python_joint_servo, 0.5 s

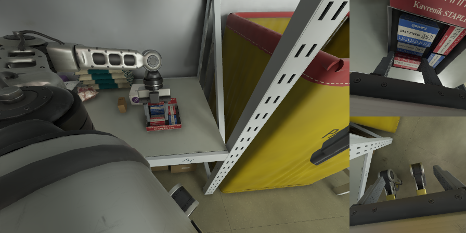R joints 110 33 -83 117 -67 98 -94, 330 -87 728, 0 0 -100, 0 -100 0, 110. L joints 84 91 -95 116 102 -84 76, 293 368 546, -18 -24 -95, 80 -60 0, 60. Torso joints 46. Base. Head 47 46. Camera 95 59 920, 48 51 -72, 73 -69 0
right.servo_j([1.913, 0.583, -1.447, 2.043, -1.170, 1.711, -1.635])
right.gripper.move(0.110)
left.servo_j([1.462, 1.589, -1.652, 2.020, 1.786, -1.464, 1.329])
left.gripper.move(0.060)
torso.move(0.046)
base.move(0.000, 0.000, 0.000)
head.move(0.814, 0.799)

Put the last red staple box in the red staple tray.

left.servo_j([1.580, 1.580, -1.470, 2.059, 1.758, -1.690, 1.430])
left.gripper.move(0.075)
